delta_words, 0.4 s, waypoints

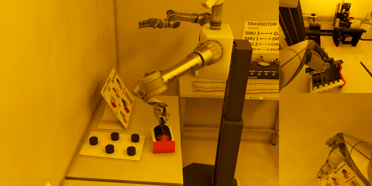R 51 440 1979, -55 8 -83, -84 -4 55, 104, tips 9 -10 133, 25 112 135, 7 113 135, -11 113 131. L 121 844 1357, 12 78 -62, -99 8 -10, 7, tips 17 -39 134, 26 -63 135, 7 -62 135, -11 -46 60. Base. Camera 1859, 0 44 90, 100 1 0

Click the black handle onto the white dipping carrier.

R left 1 near 1 tipaway 0 L right 3 down 8 near 3 tipnear 1 cw 4 tipleft 1 close 7t502485495i499507498m500507497r500501501 B501499500
